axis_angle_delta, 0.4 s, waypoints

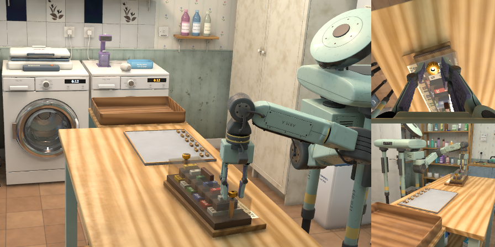R 627 260 125, 0 0 -100, 98 -19 0, 35. Base. Camera 1184 1472 708, -30 -91 -28, -95 30 6

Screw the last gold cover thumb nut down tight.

position: 0.1 0.0 -0.1; rotation: 0.00 0.00 1.00 46.5; gripper: 1.6
base: 0.0 0.0 0.0
